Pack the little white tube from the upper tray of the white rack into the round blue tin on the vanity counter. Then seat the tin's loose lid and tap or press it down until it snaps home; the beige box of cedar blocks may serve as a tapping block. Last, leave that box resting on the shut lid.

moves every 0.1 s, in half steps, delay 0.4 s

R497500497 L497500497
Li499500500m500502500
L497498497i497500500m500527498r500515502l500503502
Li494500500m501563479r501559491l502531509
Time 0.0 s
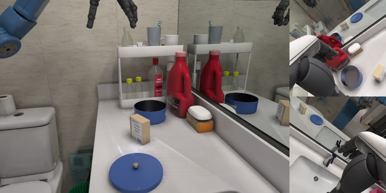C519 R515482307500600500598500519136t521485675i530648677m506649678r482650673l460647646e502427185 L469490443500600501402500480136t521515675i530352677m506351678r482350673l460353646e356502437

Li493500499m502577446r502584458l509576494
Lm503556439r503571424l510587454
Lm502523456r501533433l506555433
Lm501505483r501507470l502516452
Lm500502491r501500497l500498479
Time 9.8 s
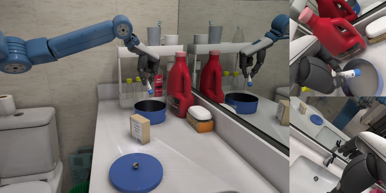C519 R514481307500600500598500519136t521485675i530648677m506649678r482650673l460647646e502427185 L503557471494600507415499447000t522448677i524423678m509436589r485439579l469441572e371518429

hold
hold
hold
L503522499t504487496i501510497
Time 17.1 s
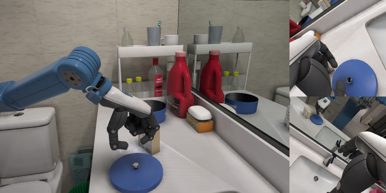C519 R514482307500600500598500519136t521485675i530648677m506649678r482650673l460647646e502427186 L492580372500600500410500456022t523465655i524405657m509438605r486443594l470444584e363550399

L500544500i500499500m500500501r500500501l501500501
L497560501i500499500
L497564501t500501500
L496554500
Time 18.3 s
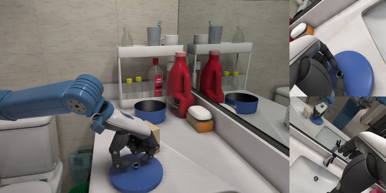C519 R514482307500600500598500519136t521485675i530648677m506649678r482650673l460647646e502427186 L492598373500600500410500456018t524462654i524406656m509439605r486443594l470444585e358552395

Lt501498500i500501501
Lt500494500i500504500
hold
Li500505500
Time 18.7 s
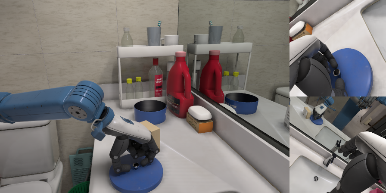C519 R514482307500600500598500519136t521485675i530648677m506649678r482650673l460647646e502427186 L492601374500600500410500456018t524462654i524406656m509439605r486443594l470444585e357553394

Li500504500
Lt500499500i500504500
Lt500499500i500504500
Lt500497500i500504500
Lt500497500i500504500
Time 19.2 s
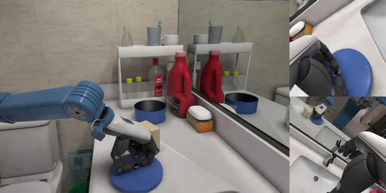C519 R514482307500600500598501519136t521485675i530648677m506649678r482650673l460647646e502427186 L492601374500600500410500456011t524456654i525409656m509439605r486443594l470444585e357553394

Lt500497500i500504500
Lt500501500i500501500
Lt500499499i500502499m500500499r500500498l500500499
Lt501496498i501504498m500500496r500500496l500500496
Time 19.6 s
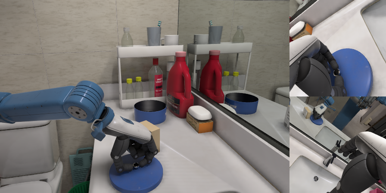C519 R514482307500600500598500519136t521485675i530648677m506649678r482650673l460647646e502427186 L492601374500600500410500456007t524454655i525413656m509439605r486443594l470444585e357553394

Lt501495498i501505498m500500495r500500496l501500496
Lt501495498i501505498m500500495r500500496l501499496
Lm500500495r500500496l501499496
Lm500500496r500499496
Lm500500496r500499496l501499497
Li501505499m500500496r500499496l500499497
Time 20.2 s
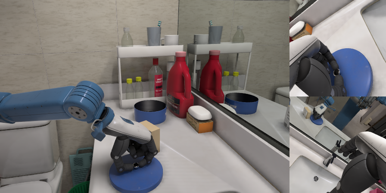C519 R514482307500600500598501519136t521485675i530648677m506649678r482650673l460647646e502427186 L492601374500600500410500456005t524453654i525414656m509439600r486443590l470444581e357553394

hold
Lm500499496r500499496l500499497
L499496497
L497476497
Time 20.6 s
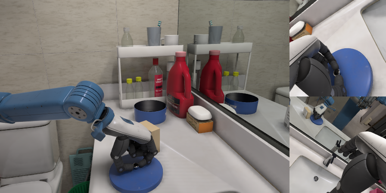C519 R514482307500600500598500519136t521485675i530648677m506649678r482650673l460647646e502427186 L492601374500600500410500456004t524452654i526415656m509439595r486442585l470443577e357553394

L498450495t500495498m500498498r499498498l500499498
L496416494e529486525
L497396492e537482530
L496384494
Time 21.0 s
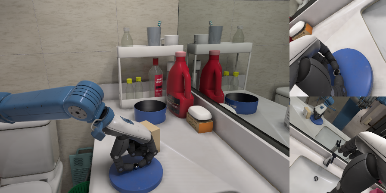C519 R514482307500600500598500519136t521485675i530648677m506649678r482650673l460647646e502427186 L492601373500600500410500456005t525453654i526415656m509438591r486441581l469442573e357553394

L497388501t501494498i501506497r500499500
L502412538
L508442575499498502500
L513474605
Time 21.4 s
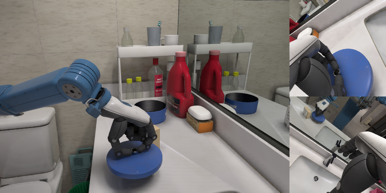C519 R514481307500600500598500519136t521485675i530648677m506649678r482650673l460647646e502427186 L491584373501600501410501456006t524453654i526415656m509436589r486440579l469441572e359551397

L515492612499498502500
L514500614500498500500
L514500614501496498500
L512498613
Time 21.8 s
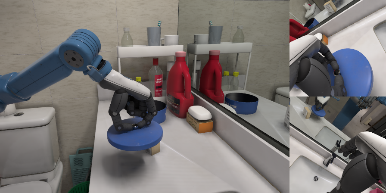C519 R514482306500600500598500519136t521485675i530648677m506649678r482650673l460647646e502427186 L492569382500600500411500455006t525453654i526415656m509436589r486439580l469441572e364546404

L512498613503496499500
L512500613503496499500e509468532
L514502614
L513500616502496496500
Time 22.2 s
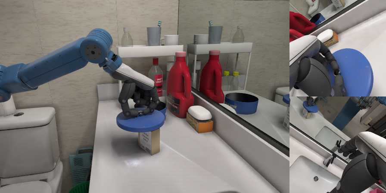C519 R514482307500600500598500519136t521485675i530648677m506649678r482650673l460647646e502427186 L496569406499600499411499454006t525453654i526415656m509436589r486439580l469441572e362539411

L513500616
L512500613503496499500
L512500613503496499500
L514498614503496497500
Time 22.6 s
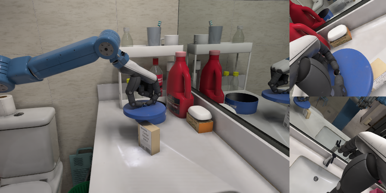C519 R514481307500600500598500519136t521485675i530648677m506649678r482650673l460647646e502427185 L499569428499600499412499453006t525453654i526415656m509436589r486439580l469441572e362532418

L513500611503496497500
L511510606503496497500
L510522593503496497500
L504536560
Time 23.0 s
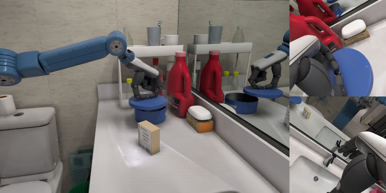C519 R514482307500600500598500519136t521485675i530648677m506649678r482650673l460647646e502427185 L503570452499600499413498451006t525453654i526415656m509436589r486439580l469441572e365527423

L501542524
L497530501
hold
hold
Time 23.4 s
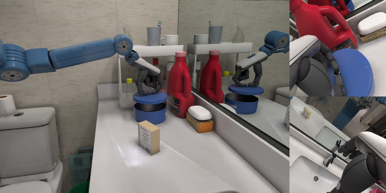C519 R514482307500600500598500519136t521485675i530648677m506649678r482650673l460647646e502427185 L506573472499600499414498449006t525453654i526415656m509436589r486439580l469441572e371523425

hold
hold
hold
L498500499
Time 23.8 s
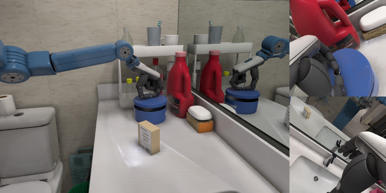C519 R514482307500600500598500519136t521485675i530648677m506649678r482650673l460647646e502427185 L506578474500600500414500449006t525453654i526415656m509436589r486439580l469441572e372525424

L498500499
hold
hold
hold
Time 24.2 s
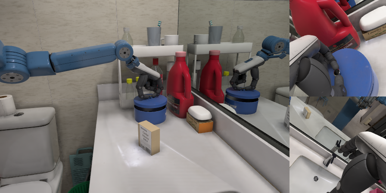C519 R514482307500600500598500519136t521485675i530648677m506649678r482650673l460647646e502427185 L506578474500600500414500449006t525453654i526415656m509436589r486439580l469441572e372525424

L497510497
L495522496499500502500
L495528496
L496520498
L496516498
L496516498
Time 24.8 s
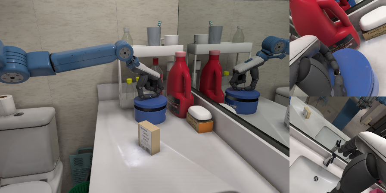C519 R514481307500600500598500519136t521485675i530648677m506649678r482650673l460647646e502427185 L506579474500600500414500449006t525453654i526415656m509436589r486439580l469441572e372525424

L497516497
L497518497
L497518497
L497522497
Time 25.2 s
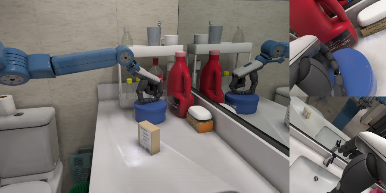C519 R515482307500600500598501519136t521485675i530648677m506649678r482650673l460647646e502427185 L506584474499600500414499449006t525453654i526415656m509436589r486439580l469441572e373527423

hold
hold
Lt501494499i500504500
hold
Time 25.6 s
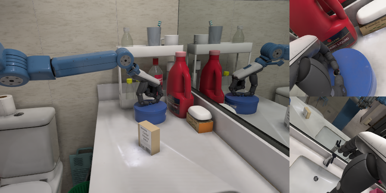C519 R514481306500600500598500519136t521485675i530648677m506649678r482650673l460647646e502427185 L506587474499600500414499449006t525453654i526416655m509436589r486439580l469441572e373528422

hold
L495514496t501497500i500502500
L495508496t501500500i501500500
L495504496t500501500i500499500
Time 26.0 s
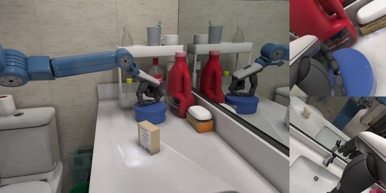C519 R514481306500600500598500519136t521485675i530648677m506649678r482650673l460647646e502427185 L506587474500600500414500449006t525453653i526416654m509436589r486439580l469441572e373528422

L496498494
L496496494t500501500i500498500
L498494495t500501500i500498500
L497492497t500506501i499494500m500500501r500500501l500500501
L497488497t499510501i498489501m500501507r500503504l500501502
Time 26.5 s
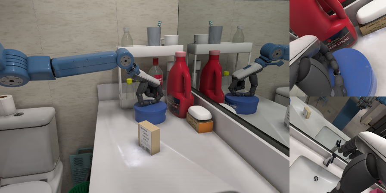C519 R515482307500600500598501519136t521485675i530648677m506649678r482650673l460647646e502427185 L506587474499600500414499449007t525454653i526416654m509436589r486439580l469441572e373528422

L497472497t499512501i498488501m500501508r500503509l501503507
L495452496t497511506i497488506m500500508r500500507l502504507
L489426489t496510512i497489512m500500508r500501504l501502507
L480416481t496505508m500501507r500500503l501501505
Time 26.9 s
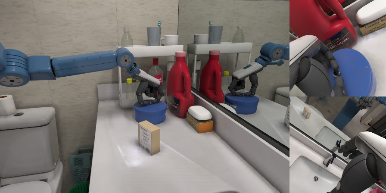C519 R514481307500600500598500519136t521485675i530648677m506649678r482650673l460647646e502427185 L506586474499600500414499449013t524458654i525411654m509436590r486439580l469441572e373528422

L478424476t499503505m500502506r500500503l500499504
L480446479m500501503r500500503l500500503
L488472487r500500503
hold
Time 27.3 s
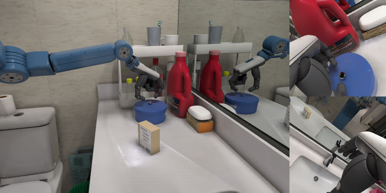C519 R515482307499600500598501519136t521485675i530648677m506649678r482650673l460647646e502427185 L505575473500600500414500449036t521473663i522394664m509437601r486442588l470445581e371525424

Lt500501500r500501502
hold
L497498497
hold
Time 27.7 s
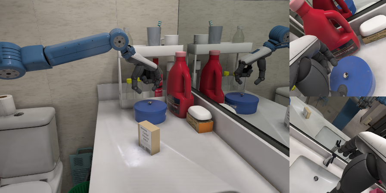C519 R514481306500600500598500519136t521485675i530648677m506649678r482650673l460647646e502427185 L502566470500600500414500449037t521474665i521393667m509438605r486442592l469445584e367522427

hold
L495496496
L495496496
hold
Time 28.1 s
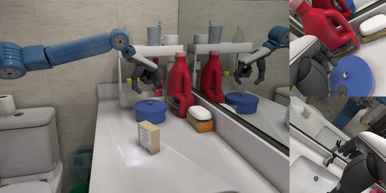C519 R515482307499600500598501519136t521485675i530648677m506649678r482650673l460647646e502427185 L502566470499600500414499449037t521474665i521393667m509438605r486443594l469445584e367521427

hold
hold
Lt501503502i500496503m500500503
Lt503512508i503484510m499498524
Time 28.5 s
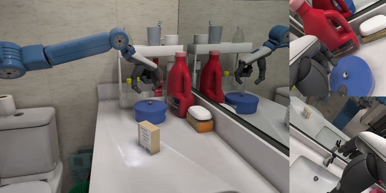C519 R514481307500600500598500519136t521485675i530648677m506649678r482650673l460647646e502427185 L502566469499600500414499449037t521474665i521393667m509438605r486443594l469445584e367521427

Lt497525511i506470511m498471556
Lt500528509i510468506m499438564
Lt500526502i508478500m501425546
Lt504516499i507490499m502441517
Lt500510498i503496499m502469502
hold
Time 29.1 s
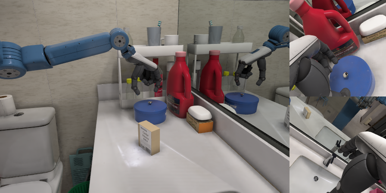C519 R514482307500600500598500519136t521485675i530648677m506649678r482650673l460647646e502427185 L502566469499600500414499449061t522487674i524375677m508435633r486443594l469445584e367521427

Lm500496499
L497498497t499499500i500501500m500501500
L498498480t500496501i500504500m500505500
L498498456500498500500t500493501i500507500m500508500
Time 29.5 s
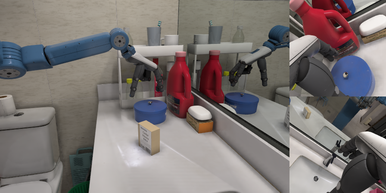C519 R514482307500600500598500519136t521485675i530648677m506649678r482650673l460647646e502427185 L502566469499600500414499449136t523514676i533352677m509355679r486443594l469445584e367521427

L498498426500496500500t500491501i501506499m500510500
L501498403500496500500t500490500m500511500
L502498390500496500500t500489500i501505499m500511500
L501500386500496500500t500489500i500507500m500511500
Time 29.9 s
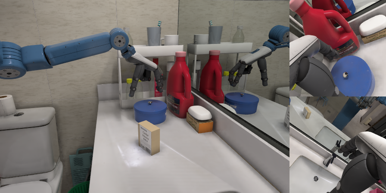C519 R514482307500600500598500519136t521485675i530648677m506649678r482650673l460647646e502427185 L502566469499600500414499449136t521514676i533359679m509353678r486443594l469445584e367521427

L501500386500496500500t500489500i500510500m500511500
L502500384497496501500t500489500i500511500m500511500
L504500385499496502500t500489500i500510500m500511500
L504500385499496502500t500489500i500510500m500511500
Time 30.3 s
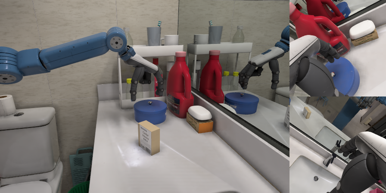C519 R514481307499600500598501519136t521485675i530648677m506649678r482650673l460647646e502427185 L502565452500600500416500446114t522502676i534366678m509367678r486443594l469445584e365526423

L503500387t500489500i500510500m500505500
L503498391499498502500t500497500i500509500m500505500
L502498410499498502500t500498500i500505500m500504500e538524475
L502498432499498502500t500498500i500503500e534516481
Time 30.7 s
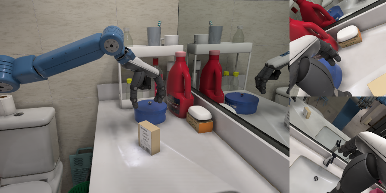C519 R514481307500600500598501519136t521485675i530648677m506649678r482650673l460647646e502427185 L502566429501600501418501443087t522488677i534379678m509381678r486443594l469445584e367533417

L501500461t500496500
L499500482497500501500t500498500i500503500m500501500l501500500
Lt499500500i500501500
Lt500499500
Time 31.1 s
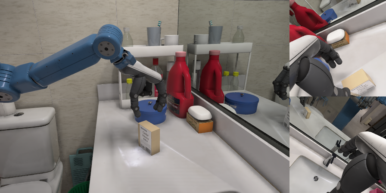C519 R514482307500600500598501519136t521485675i530648677m506649678r482650673l460647646e502427185 L503566409501600501419501441070t522480677i534390678m509389678r486443594l469445584e371540411

Lt500499500i500499500
Lt500499500
hold
L499500497
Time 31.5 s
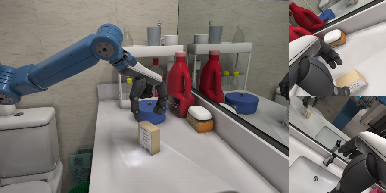C519 R514482307500600500598501519136t521485675i530648677m506649678r482650673l460647646e502427186 L503566404500600500420500440064t522477677i534392678m509391678r486443594l470445584e373541409

L501502498
hold
hold
hold
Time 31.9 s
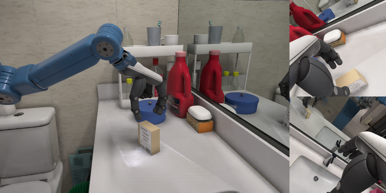C519 R514482307500600500598500519136t521485675i530648677m506649678r482650673l460647646e502427185 L503566404500600500420500441064t521477677i534391678m509391678r486443594l470445584e373541409

L496520498500502500500t500497500i500503500m500503500
L494540500m500501500
L494556500500502500500t500492499i500505499m500504499r500500497l500500498
L496552498t500498500i500502500m500502500r499500500l500500501
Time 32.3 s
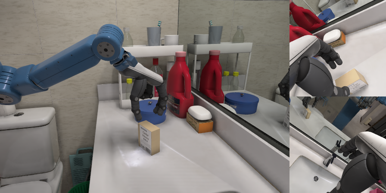C519 R514482307500600500598500519136t521485675i530648677m506649678r482650673l460647646e502427185 L503566404500600500420500441064t521477677i534391678m509391678r486443594l470445584e373541409

L496550498t500496500i500505500m500505500r500500501l500500501
L497542497t500495500i500507500m500507500r500500502
L499524497t500491500i500510500m500510500
L497510497t500490500i500511500m500511500
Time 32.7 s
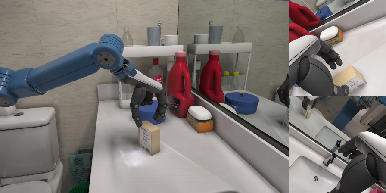C519 R514481307500600500598500519136t521485675i530648677m506649678r482650673l460647646e502427185 L503574405500600500419500442055t522471676i534395678m509394677r486443592l470445583e371542408

Lt500491500i500499500m500511500
Lt500502500i500501500m501500500
Lt500496499i499504499m500501499r500500498l500500499
L499500497t501490497i499508498m500504497r500500496l501500496
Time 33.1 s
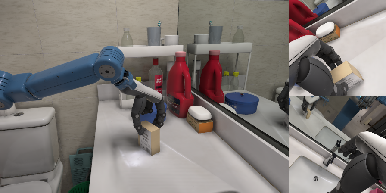C519 R514482307500600500598500519136t521485675i530648677m506649678r482650673l460647646e502427185 L503581405500600500419500442040t522465676i534404678m509403678r486443594l470445585e368544406

Lt501485497i499508498m499506498r500500496
Lt501486497r500500496l501499496
Lt501486497i499508498m499507498r500500496l501499496
Lr500500496
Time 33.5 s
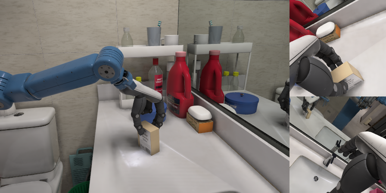C519 R514482307500600500598500519136t521485675i530648677m506649678r482650673l460647646e502427185 L503581405500600500419500442037t522464677i534406678m509405678r486443593l470445584e368544406

Lr500499496l501499497
Lm500506498r500499496l500499497
hold
L499486497r499499496l500499497
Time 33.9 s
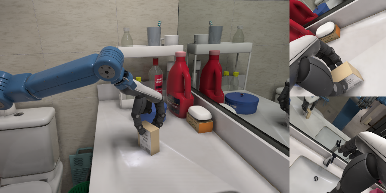C519 R514482307500600500598501519136t521485675i530648677m506649678r482650673l460647646e502427185 L503581405500600500419500442035t522463676i534406678m509406678r486443587l470444579e368544406

L499466497
L498438499
L497416503r500498498l500499498
L498406516e532468533
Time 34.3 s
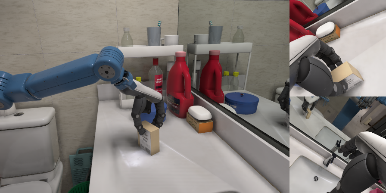C519 R514482307500600500598500519136t521485675i530648677m506649678r482650673l460647646e502427185 L503581405500600500419500442035t522463676i534406678m509406678r487442583l470442575e368544406

L497408540
L494430567r499498499
L491456589
L490482599
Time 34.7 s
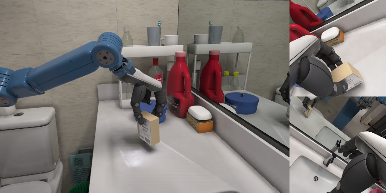C519 R514482307500600500598501519136t521485675i530648677m506649678r482650673l460647646e502427185 L503569405501600500419501442035t522463676i534406678m509406678r486441580l469441573e370542408

L488492603
L488496603
L488496603503500499500
L488496603
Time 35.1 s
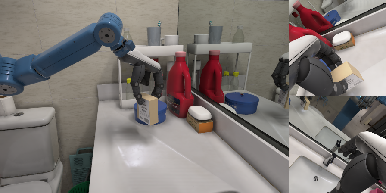C519 R514482307500600500598500519136t521485675i530648677m506649678r482650673l460647646e502427185 L502557420500600500419500442035t522463676i534406678m509406678r486439579l469441572e371534416

L488498603
L489498601
L488498599
L490502582
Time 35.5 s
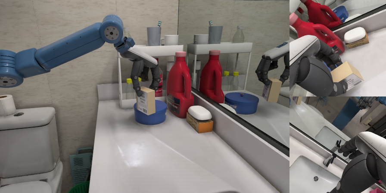C519 R514482307500600500598500519136t521485675i530648677m506649678r482650673l460647646e502427185 L500556441499600499418499442035t522463676i534406678m509406678r485439579l469441572e367528422

L491512555
L493516527
L496508509
hold
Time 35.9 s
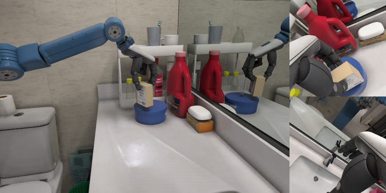C519 R514482307500600500598500519136t521485675i530648677m506649678r482650673l460647646e502427185 L499556462499600499418499442035t521463676i534406678m509406678r485439579l469441572e365523426

hold
hold
L497508497
L497516497
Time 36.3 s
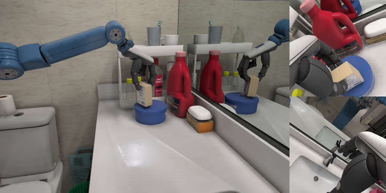C519 R514482307500600500598500519136t521485675i530648677m506649678r482650673l460647646e502427185 L498559468500600500418500442035t522463676i534406678m509406678r485439579l469441572e365522427

L497522497
L496518498
L497510497
L497502497
